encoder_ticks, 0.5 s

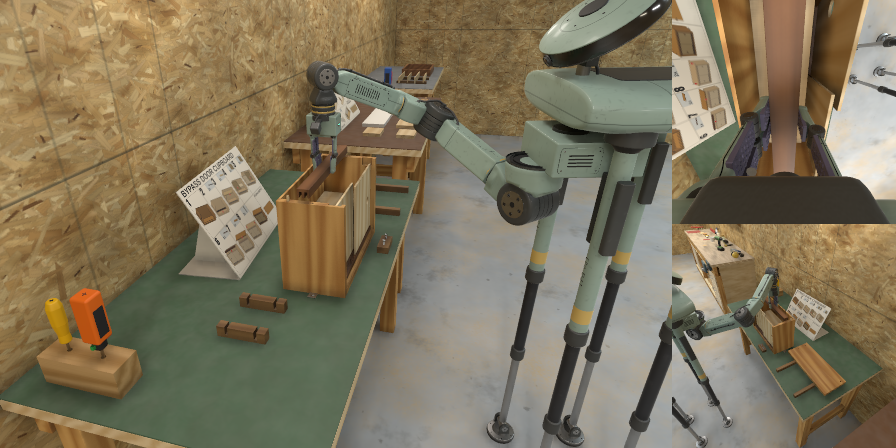R joints 60 110 -71 77 106 -112 128, 737 -174 297, 0 0 -100, -97 26 0, 31. Torso joints 603. Base. Camera 675 1065 731, 3 -89 -45, -100 -2 -2
2732,3301,1245,2921,3258,769,3507,31,603,0,0,2048

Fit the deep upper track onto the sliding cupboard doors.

2878,3293,1331,3167,3277,827,3611,22,603,0,0,2048
